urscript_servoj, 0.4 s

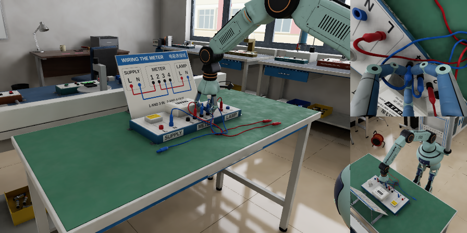R joints 12 49 71 -6 46 -106, 609 -163 57, 8 -13 -99, -14 98 -14, 8, tips 0 -12 131, 11 7 132, -10 4 132. Torso joints 272. Base. Camera 27 742 423, 61 -71 -35, -76 -65 2
servoj([0.2118, 0.8605, 1.2386, -0.1067, 0.8030, -1.8548])
rq_move(241)
set_thumb([0.000, -0.012, 0.131])
set_index([0.011, 0.007, 0.132])
set_middle([-0.010, 0.004, 0.132])
set_torso([0.272])
set_base([0.000, 0.000, 0.0000])

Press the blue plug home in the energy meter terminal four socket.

servoj([0.2133, 0.8808, 1.2265, -0.1067, 0.7973, -1.8558])
rq_move(244)
set_thumb([0.000, 0.005, 0.119])
set_index([-0.012, -0.007, 0.109])
set_middle([0.014, -0.008, 0.110])
